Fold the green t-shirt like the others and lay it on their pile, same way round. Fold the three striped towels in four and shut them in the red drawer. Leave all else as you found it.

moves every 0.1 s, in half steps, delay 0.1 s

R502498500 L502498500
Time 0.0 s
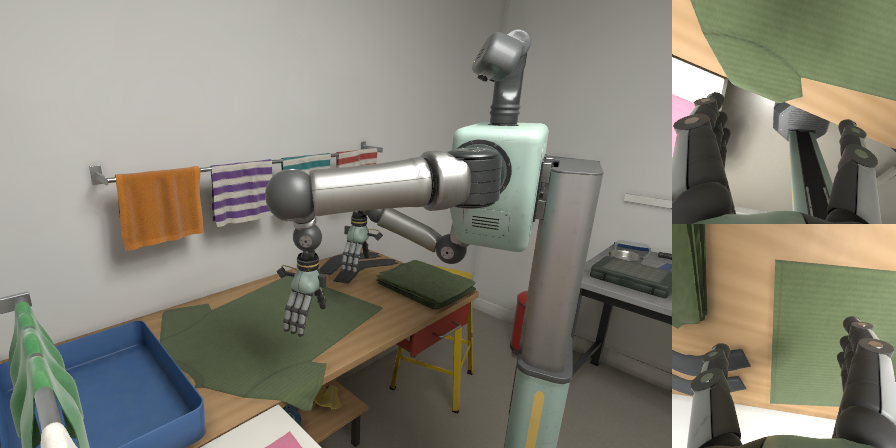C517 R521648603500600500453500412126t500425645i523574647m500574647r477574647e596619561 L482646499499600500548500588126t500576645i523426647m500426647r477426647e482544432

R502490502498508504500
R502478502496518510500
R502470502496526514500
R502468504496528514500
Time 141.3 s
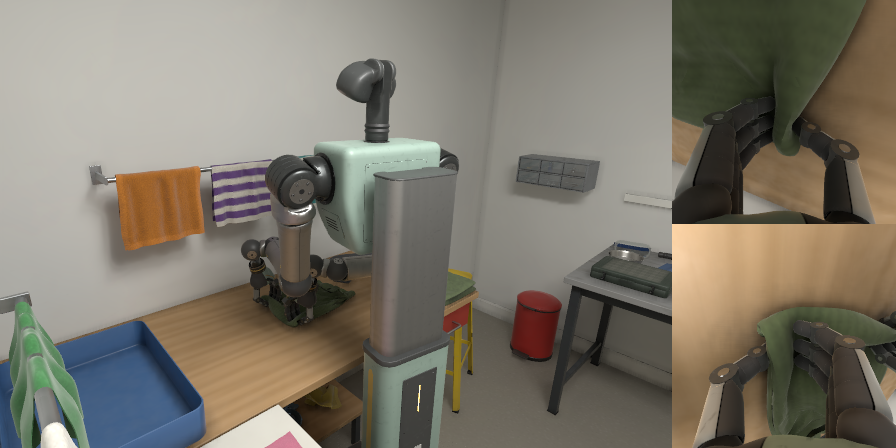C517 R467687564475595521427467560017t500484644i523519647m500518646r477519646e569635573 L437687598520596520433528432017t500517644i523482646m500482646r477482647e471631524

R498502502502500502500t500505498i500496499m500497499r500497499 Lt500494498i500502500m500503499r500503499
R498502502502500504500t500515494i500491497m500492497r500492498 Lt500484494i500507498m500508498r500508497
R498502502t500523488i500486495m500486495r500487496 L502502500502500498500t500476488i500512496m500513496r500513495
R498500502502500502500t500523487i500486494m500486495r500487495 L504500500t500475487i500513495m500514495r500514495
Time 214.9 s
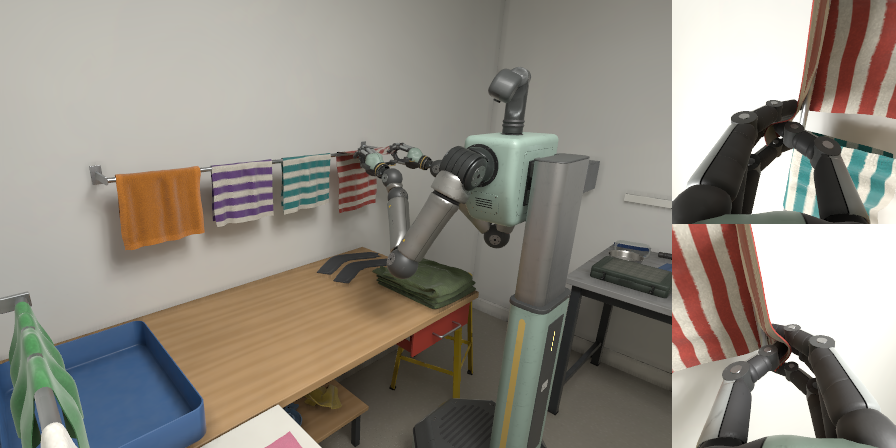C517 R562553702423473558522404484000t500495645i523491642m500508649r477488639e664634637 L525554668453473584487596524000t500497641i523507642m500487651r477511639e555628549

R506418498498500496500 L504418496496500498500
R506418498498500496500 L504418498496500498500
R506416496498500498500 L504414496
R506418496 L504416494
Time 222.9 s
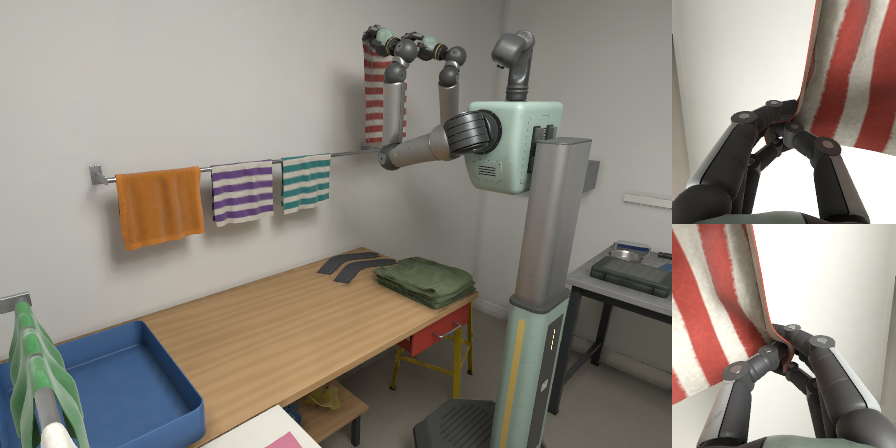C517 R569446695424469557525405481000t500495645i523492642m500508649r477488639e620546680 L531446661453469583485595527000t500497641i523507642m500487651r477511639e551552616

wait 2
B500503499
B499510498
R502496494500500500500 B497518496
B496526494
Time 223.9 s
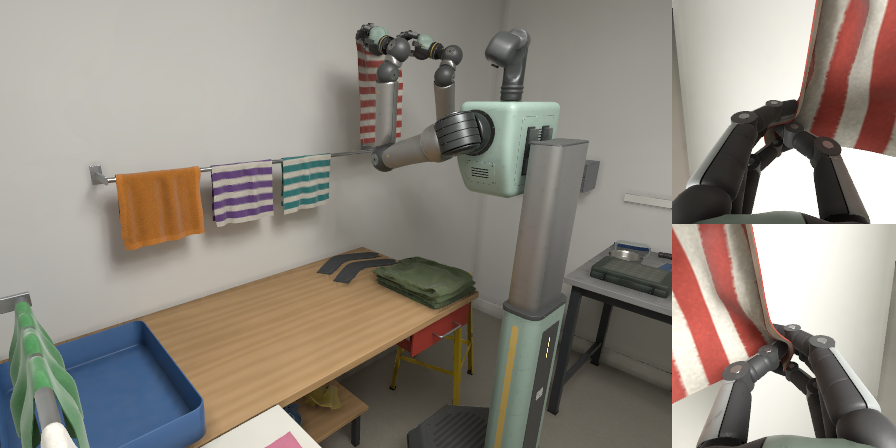C517 R562446685425469558524405481000t500495645i523492642m500508649r477488639e612546669 L523446652455469584486595527000t500497641i523507642m500487651r477511639e542552607

B493557488
B492560487
R500498496 B491563487
B491565487
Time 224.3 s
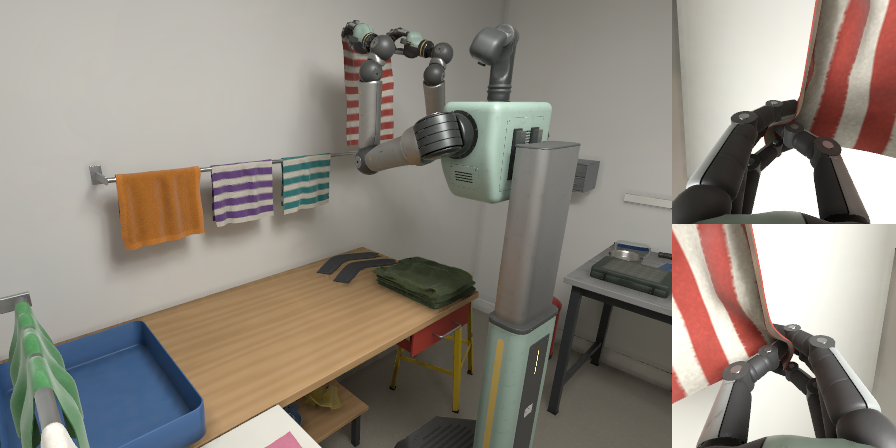C517 R549446670427469561524405480000t500495645i523492642m500508649r477488639e599546651 L509446638458469586487595528000t500497641i523507642m500487651r477511639e527552592

B491567486
B491566486
B491564486
B491563487
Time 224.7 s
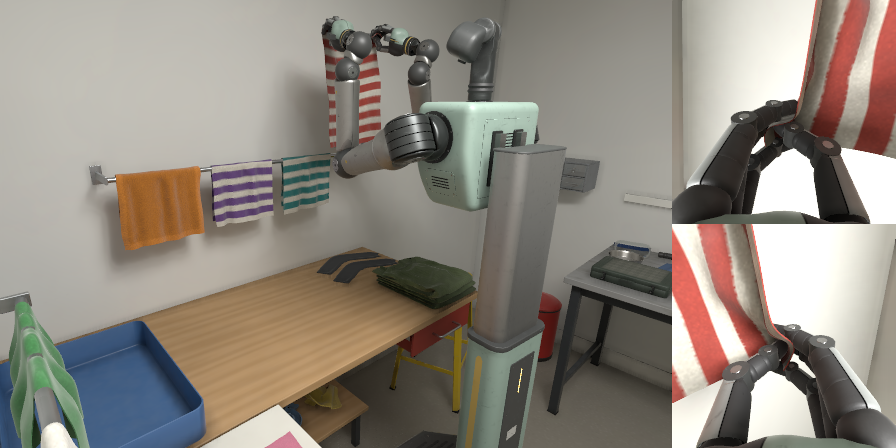C517 R533446651430469564523405479000t500495645i523492642m500508649r477488639e583546631 L492446621462469587488595529000t500497641i523507642m500487651r477511639e508552575

B492561487
B493555488
B493551489
B494545491
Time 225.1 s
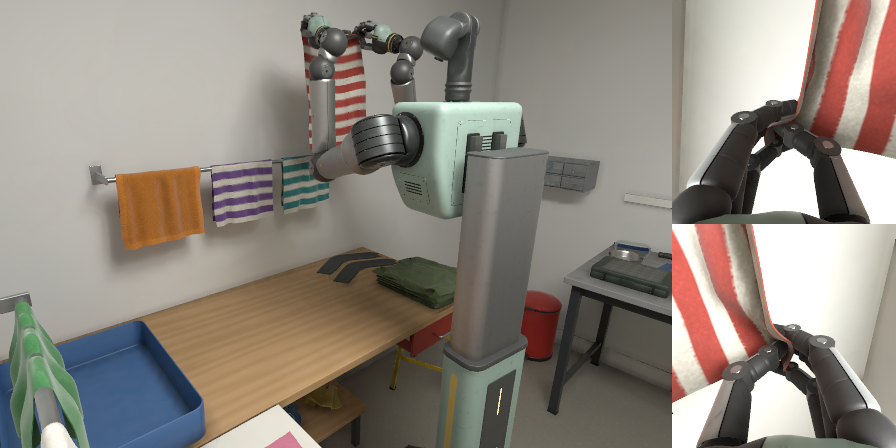C517 R518446635432469567522405478000t500495645i523492642m500508649r477488639e568546613 L476446607466469589489595529000t500497641i523507642m500487651r477511639e491552560

B495539492
B495532493
B496523495
B498516497
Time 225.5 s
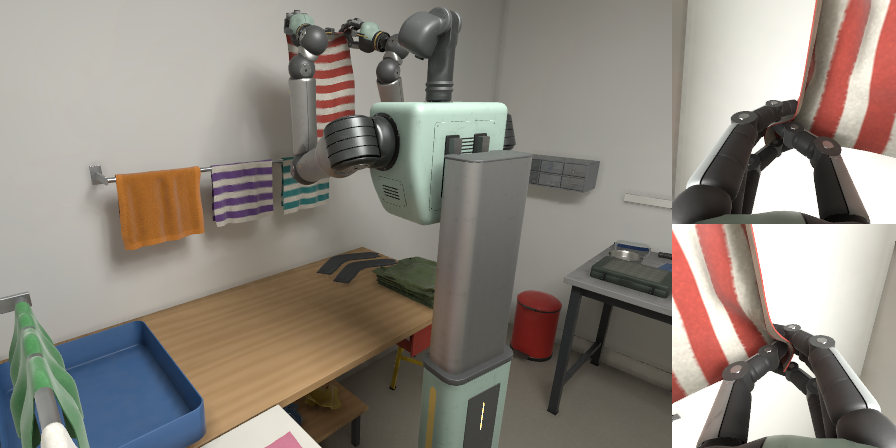C517 R508446625434469569521405478000t500495644i523492642m500509649r477488639e557546602 L465446598468469589490595529000t500497641i523507642m500487651r477511639e479552551

B499508498
hold
hold
hold
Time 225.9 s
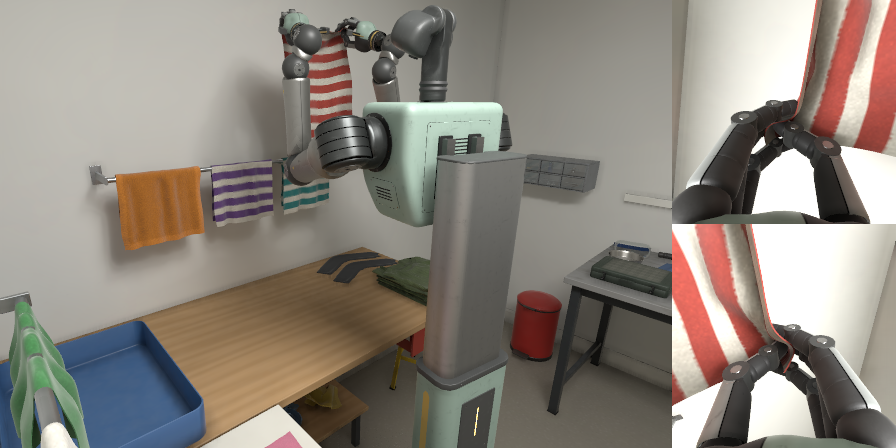C517 R506446623435469569521405478000t500495644i523492642m500509649r477488639e555546599 L463446596469469590490595529000t500497641i523507642m500487651r477511639e475552549

hold
hold
hold
hold
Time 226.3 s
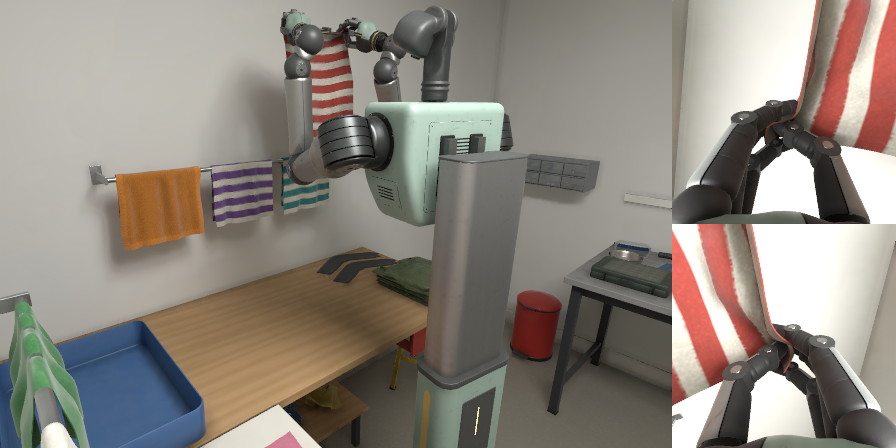C517 R507446624435469569521405478000t500495644i523492642m500509649r477488639e555546599 L464446597469469590490595529000t500497641i523507642m500487651r477511639e476552549

hold
hold
R504498496 L504498498
hold
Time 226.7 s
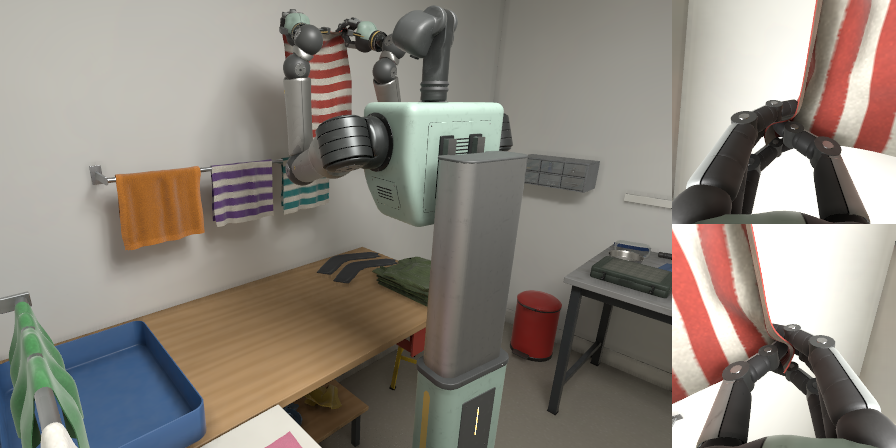C517 R507446623435469569521405478000t500495644i523492642m500509649r477488639e555546599 L463446596468469590490595529000t500497641i523507642m500487651r477511639e476552549

hold
R502498496
hold
hold
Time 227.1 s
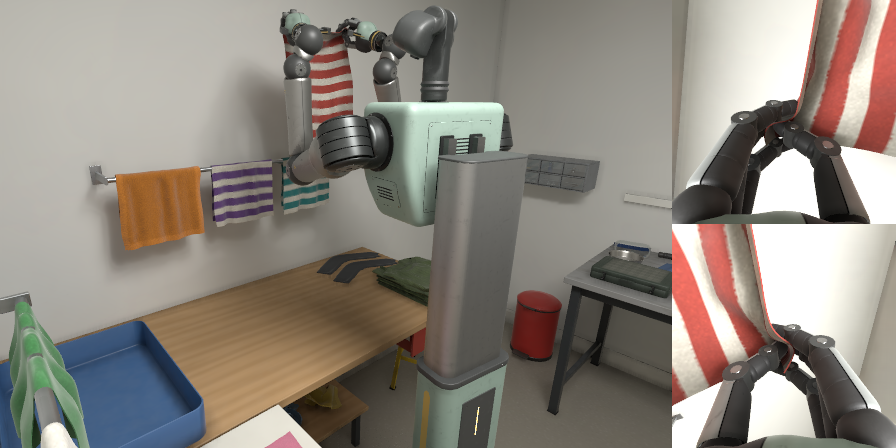C517 R507446623435469569521405478000t500495644i523492642m500509649r477488639e555546600 L463446596468469590490595529000t500497641i523507642m500487651r477511639e476552549

hold
hold
hold
hold
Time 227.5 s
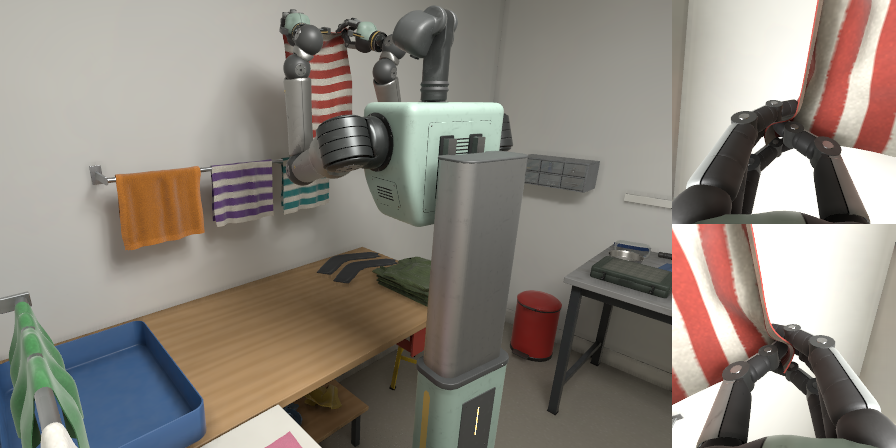C517 R506446623435469569521405478000t500495644i523492642m500509649r477488639e555546600 L463446596468469590490595529000t500497641i523507642m500487651r477511639e476552549

hold
hold
hold
Le486490498
Le482482498
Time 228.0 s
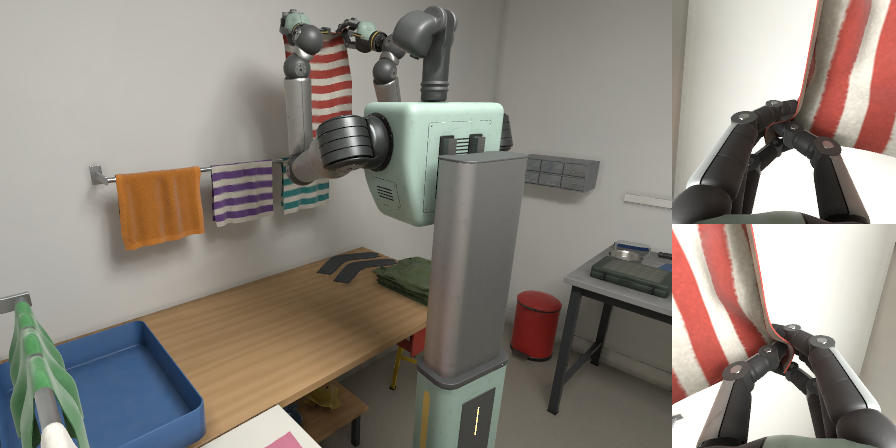C517 R506446623435469569521405478000t500495644i523492642m500509649r477488639e555546600 L464446597468469590490595529000t500497641i523507642m500487651r477511639e476552549

Le484484498
Le486484498
Le482482496
Le478480494
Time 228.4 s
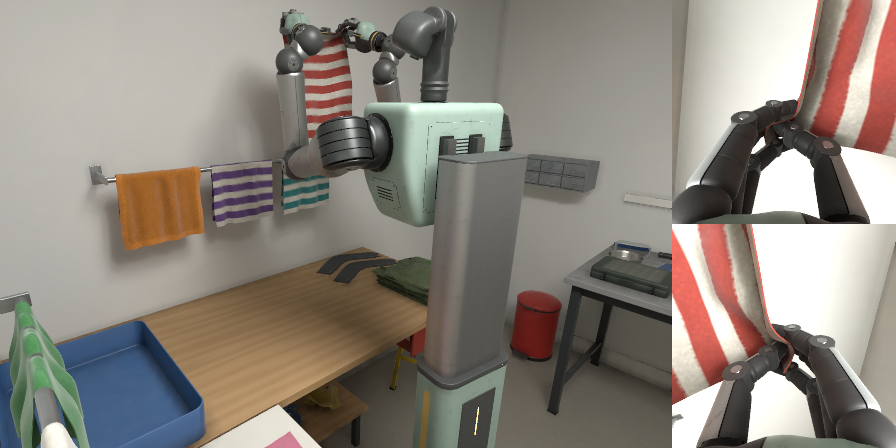C517 R506446623435469569521405478000t500495644i523492642m500509649r477488639e555546600 L463446596468469589490595530000t500497641i523507642m500487651r477511639e473548549

R504500498 L502500498e478482492
R504512498498500500500 L500514504496502500500e486498494
R502526500496502498500 L498526508494502500500
R502536504494504496500 L500536512494504500500
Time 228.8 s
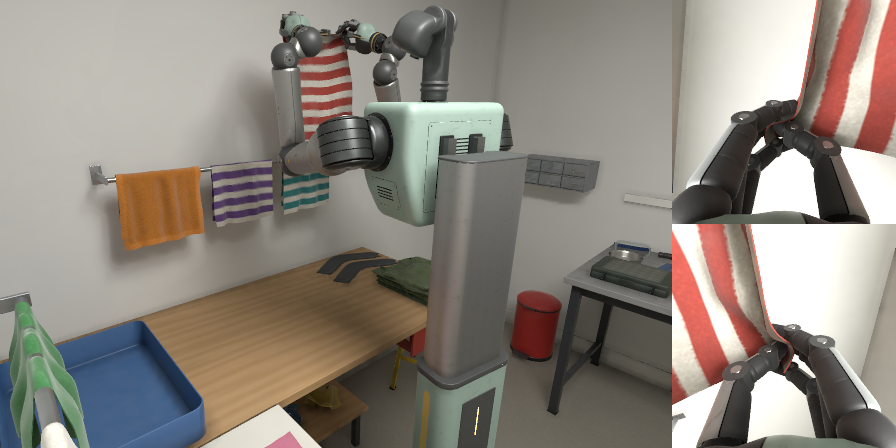C517 R506448623435470569521405479000t500496644i523492642m500509649r477488639e556547600 L463448597468470590490595528000t500497641i523507642m500487651r477511639e470545548

R504542506494504496500 L500540514492504500500
R504546504494502496500 L500544516492504500500
R502550504494502496500 L500548516492504500500
R500552502492504496500 L496552514492504500500
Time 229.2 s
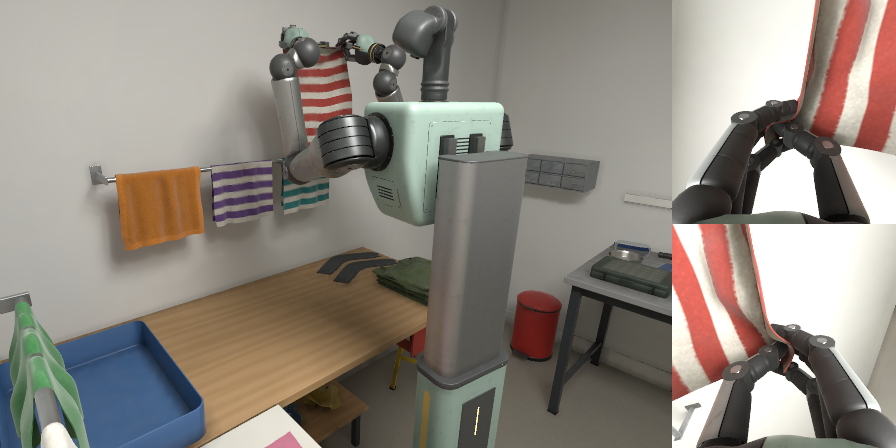C517 R507458625435475572518403483000t500496644i523491642m500509649r477488639e566548606 L463458602471475592491597524000t500497641i523507642m500487651r477511639e474551548

R500554500492504496500 L494554514490504500500
R502560500492504494500 L496558516490504500500
R502564502490504494500 L498560516490504500500
R504564502490504494500 L496564516488504500500
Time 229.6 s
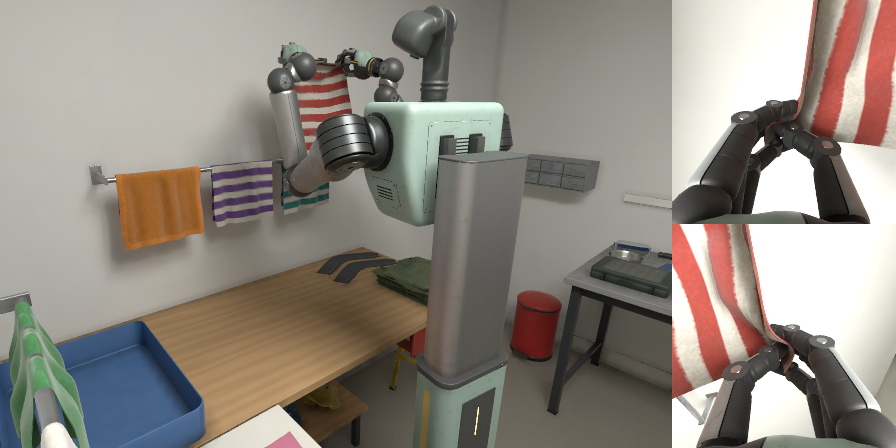C517 R506471627437482576514402488000t500496644i523491642m500509649r477488639e582546613 L461471606473481595491598517000t500496641i523507642m500487651r477511639e474560545

R502568498490504494500 L496566516488504500500e488544470
R502572498490504494500e560468519 L496570518488504500500
R502574498490504492500e554468515 L496572518488506500500
R502574496490506492500e550476507 L496572516488506498500
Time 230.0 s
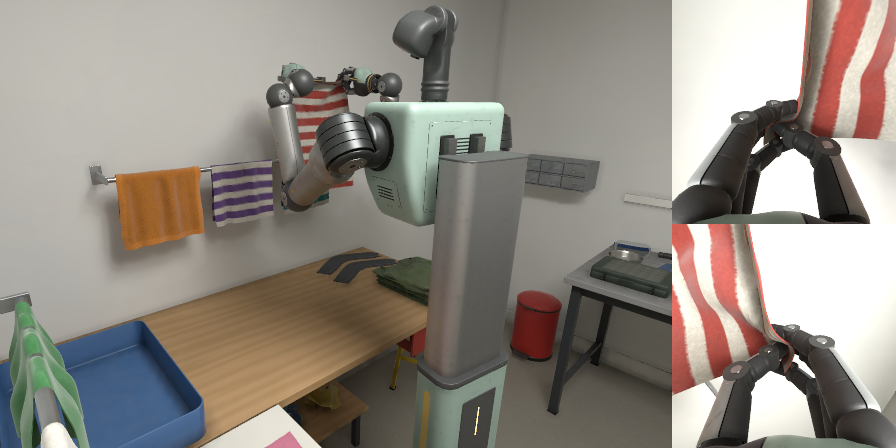C517 R506487628439490579510401496000t500496644i523491642m500509649r477488639e598539618 L461486611476490597491599508000t500496641i523507642m500487651r477511639e473570539

R504578496490506494500e546480503 L496576518488506500500
R506580496488504494500e532484504 L498576520488506500500
R504580494488504492500 L498576520488504500500
R504578494488504492500 L498576518488504500500
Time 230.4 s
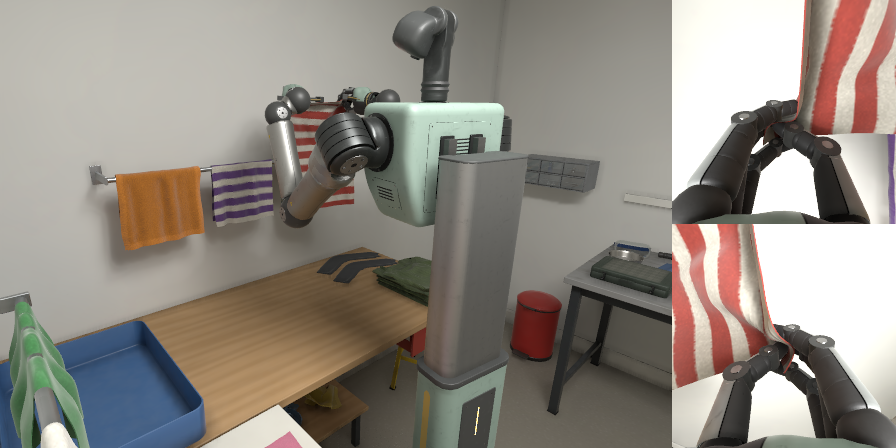C517 R507505629442500582506400504000t500496644i523491642m500509649r477488639e609531620 L460503616480499598492600500000t500496641i523507642m500486651r477511639e473580531

R506580494488504494500 L496578518488506500500
R506580494488504494500m500475488 L498576516488506500500
R506578494490506492500 L498576514486504500500
R506576492490504492500e502494500 L498574510488504500500
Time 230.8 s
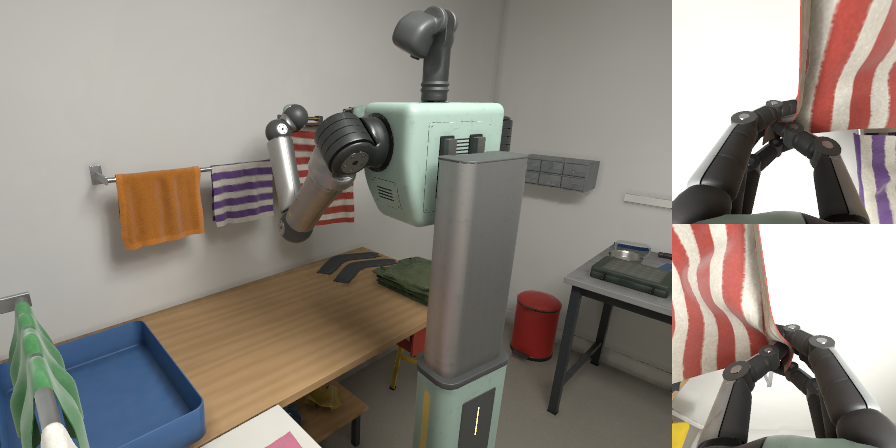C517 R508523629446509583502401512000t500496644i523491642m500509649r477488639e614527619 L460521621484508598492599490000t500496640i523507642m500486651r477511639e473588522

R506574492490504494500 L500574506488504500500
R508572488490504494500 L500572504488504500500
R510570484490504494500 L502570502488504500500
R512566482490504494500 L504566498490504500500
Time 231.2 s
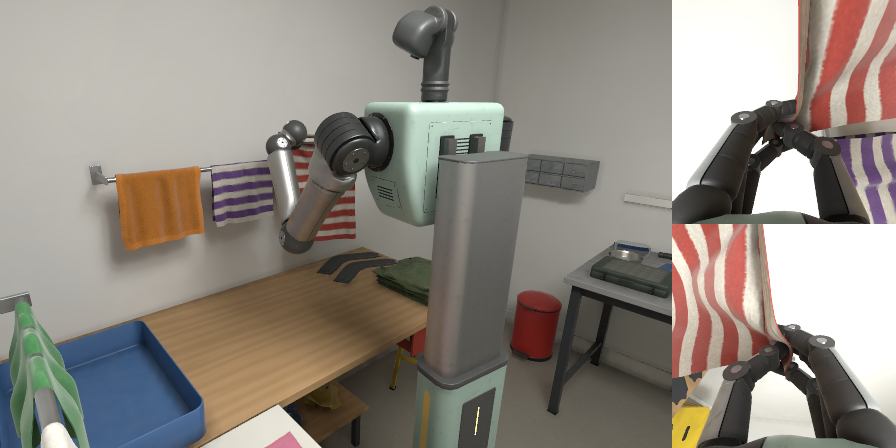C517 R509539628449517584499402519000t500496644i523492643m500509649r477488639e615524619 L461538623488517598491598482000t500496640i523507642m500486651r477511639e474594515

R514564480490502494500 L506564498490504500500
R516560478490502494500 L506560496490504500500
R518558478492504494500e488500500 L506556496490504500500
R518554478492504494500e486500500 L506554496490504500500
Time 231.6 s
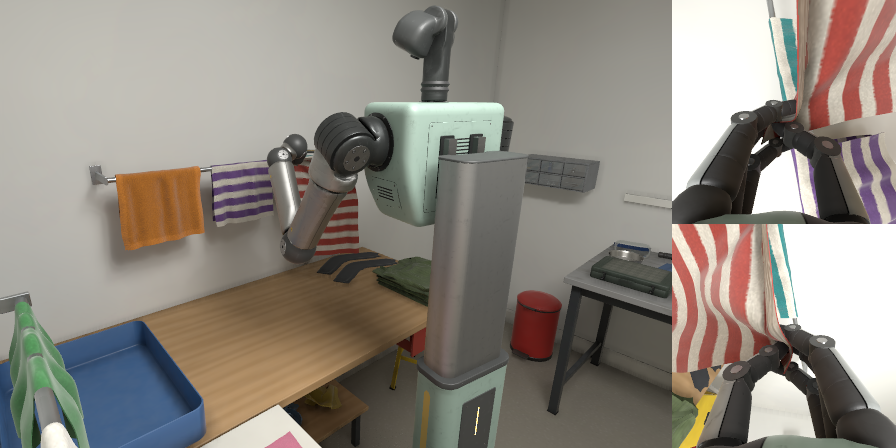C517 R512553625452525584496404526000t500496644i523493643m500509649r477488639e614523620 L463552623491525596491596475000t500496640i523507642m500486651r477511639e475598508

R516548476492502494500 L506550494492502500500
R516546476492502494500 L506546494492502500500
R516542478494502496500 L506542494492502500500
R516538480494500496500 L504540494494502502500
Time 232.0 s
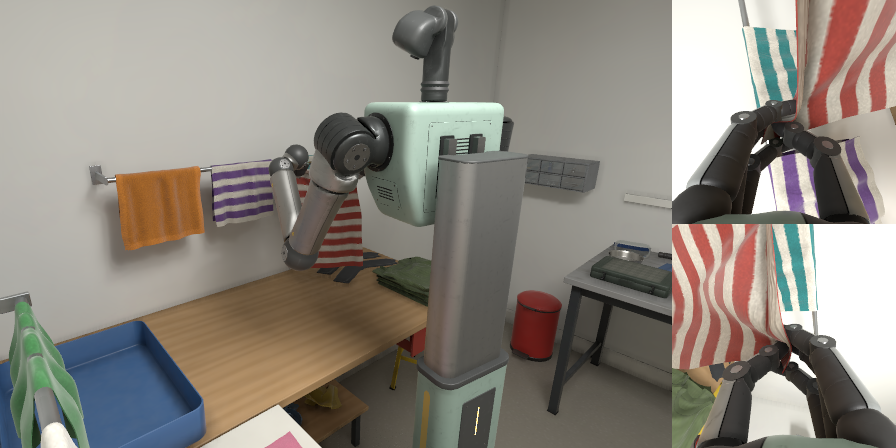C517 R515564621456531584494405532000t500496644i523494644m500509649r477488639e610522620 L466564623494531595491594469000t500496640i523507642m500486651r477511639e477601503

R514532482496500496500 L502534492494502502500
R510520486 L500518494
R506504490498500498500
hold
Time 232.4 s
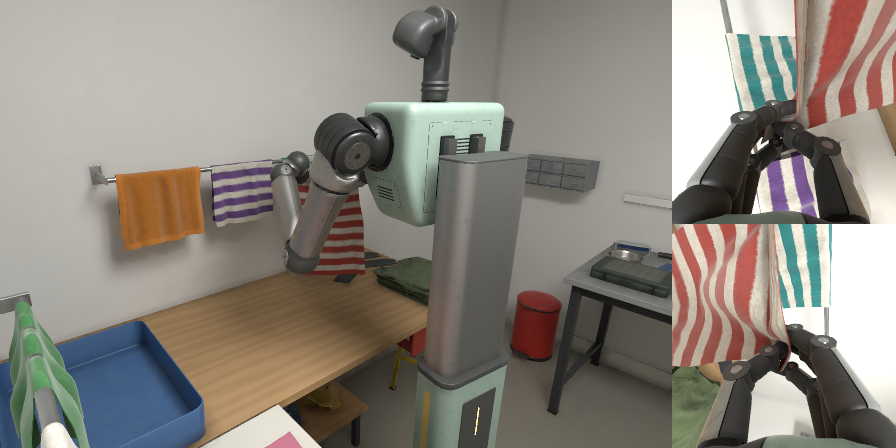C517 R517570619457533584493406534000t500496644i523495645m500509649r477488639e608522620 L467570622495534594490593465000t500496640i523507642m500486651r477511639e478603500

hold
R504498496
hold
hold
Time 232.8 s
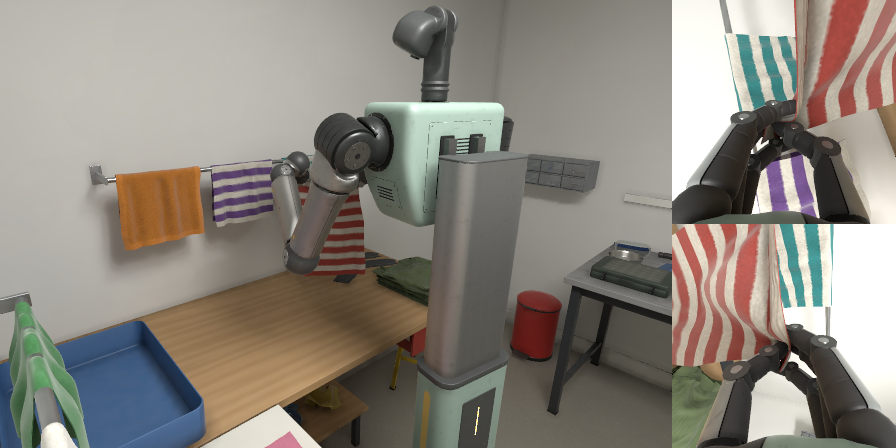C517 R517570619457534584493406535000t500496644i523495645m500509649r477488639e608523620 L467570622495534594490593465000t500496640i523507642m500486651r477511639e478603500

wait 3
R504512494498498498500 L494510496496498500500
R504526492494496498500 L494524494494498500500
R504532490490496498500 L494532492492498500500
R504536488490496496500e510536500 L494534490490500500500m500530486
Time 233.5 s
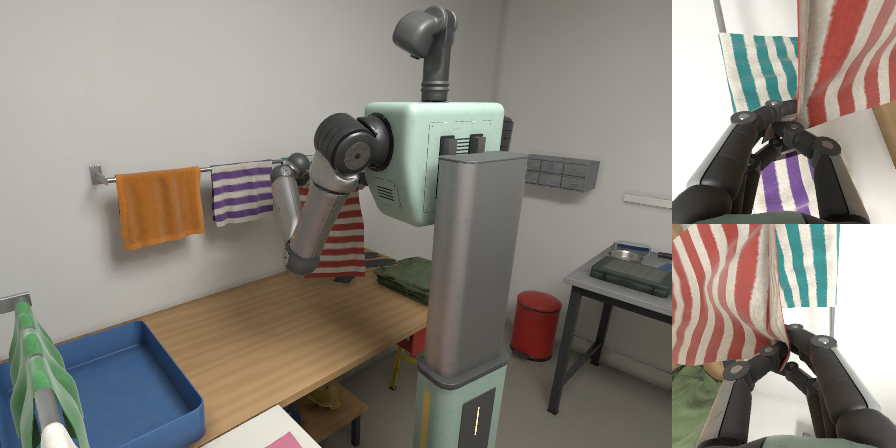C517 R517573618456536582492407537000t500496644i523495645m500509649r477488639e609525620 L467573621495537593490592463000t500496640i523507642m500486651r477511639e478603499

R504540484488496496500e506540498 L494538488488500500500
R502542482488496496500 L492542486488498500500
R502546480486496496500 L492544482486498500500
R504546476486496496500 L492544480486500500500
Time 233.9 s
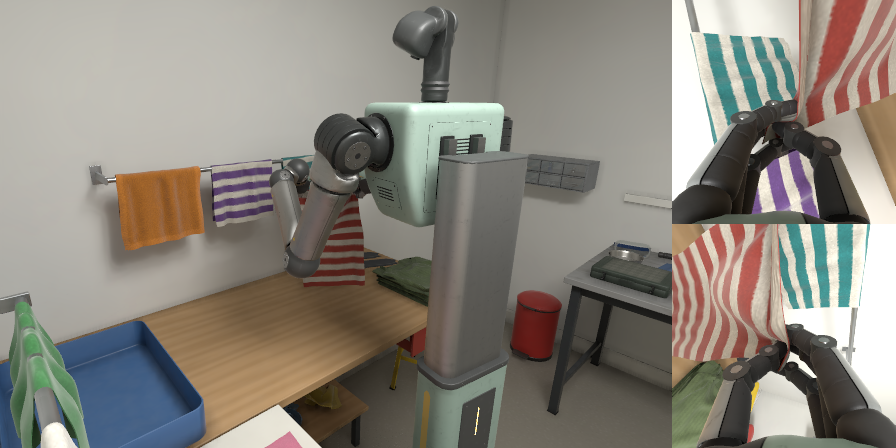C517 R517582616456544578490411545000t500496644i523496645m500509649r477488639e610533619 L467583619495544590491589456000t500496640i523507642m500486651r477511639e478604497

R504546472486496496500 L494544476486500500500
R502546468486496496500 L494546470486500500500
R501546460484496496500 L492544462484500500500
R501546454484496496500 L491544456484500500500
